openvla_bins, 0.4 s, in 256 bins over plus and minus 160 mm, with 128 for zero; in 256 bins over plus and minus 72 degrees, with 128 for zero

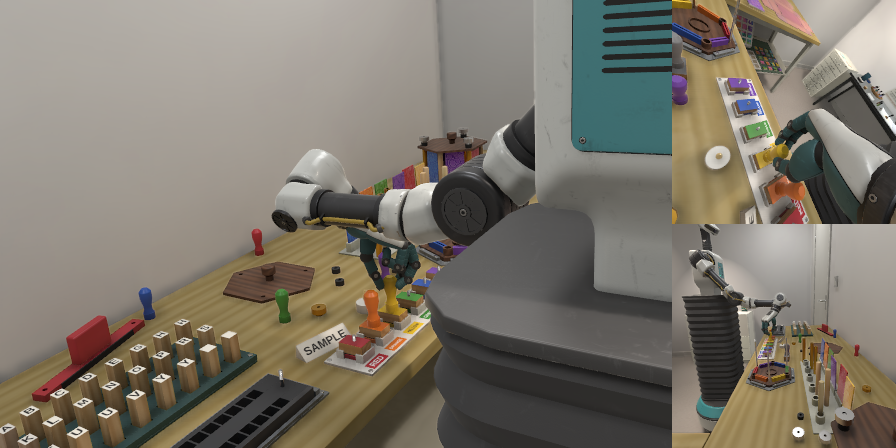R 90 95 1145, 10 94 32, 99 -12 6, 15, tips 14 31 124, 24 61 126, 6 61 124, -10 43 55, -22 42 51. Base. Camera 546, -10 -94 -32

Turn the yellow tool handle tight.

128 127 127 120 54 103 82 127 113 130 129 140 129 128 140 130 128 127 131 128 127 130 128 128 128
